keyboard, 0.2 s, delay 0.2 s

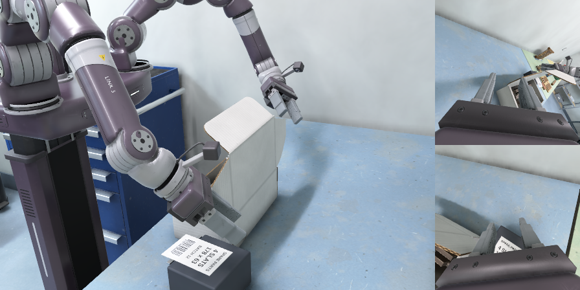R 8 414 604, 70 71 6, 9 0 -100, 50. L 180 377 1066, 19 38 -91, -75 -54 -38, 50. Base. Camera 571, -2 40 92, 100 5 0

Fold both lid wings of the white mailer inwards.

L> d3 f12 s24 i12 e1 l7
